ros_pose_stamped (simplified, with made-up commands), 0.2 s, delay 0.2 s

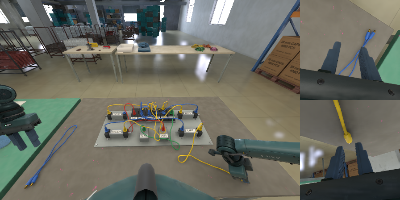R 234 -428 41, -31 -58 -75, 88 -48 0, 21. L 324 469 198, -34 -10 -94, -28 96 0, 34. Base. Head -2 39. Camera 115 -2 586, 78 -2 -63, -3 -100 0
right_pose: {position: {x: 0.2344, y: -0.4283, z: 0.0407}, orientation: {x: 0.804, y: 0.478, z: -0.303, w: 0.180}}
right_gripper: {position: 0.0211}
left_pose: {position: {x: 0.3240, y: 0.4685, z: 0.1984}, orientation: {x: 0.142, y: -0.974, z: 0.024, w: 0.177}}
left_gripper: {position: 0.0339}
base: {forward: 0.0000, left: 0.0000, turn_left: 0.000}
head: {pan: -0.029, tilt: 0.682}

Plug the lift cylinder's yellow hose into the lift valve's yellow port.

right_pose: {position: {x: 0.2336, y: -0.4300, z: 0.0194}, orientation: {x: 0.793, y: 0.472, z: -0.332, w: 0.195}}
left_pose: {position: {x: 0.3238, y: 0.4685, z: 0.1982}, orientation: {x: 0.142, y: -0.974, z: 0.024, w: 0.177}}
head: {pan: -0.028, tilt: 0.682}
